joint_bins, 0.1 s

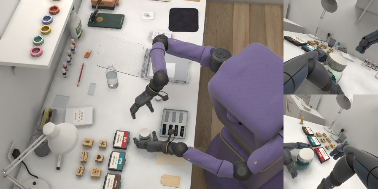R joints 110 65 -79 122 59 -82 75, 592 -299 129, 10 9 -99, 96 -28 7, 81, tips 17 -8 105, 26 89 107, 7 89 107. L joints 80 -4 -75 66 39 -19 93, 636 -229 39, -12 -91 -39, -99 15 -6, 83, tips 17 11 104, 26 -92 106, 7 -92 106. Torso joints 134. Camera 1205 649 1729, -33 -51 -79, -80 59 -5

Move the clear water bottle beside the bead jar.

126 146 130 136 127 134 135 253 128 128 128 128 128 128 128 128 128 124 140 133 142 125 125 132 255 128 128 128 128 128 128 128 128 128 129
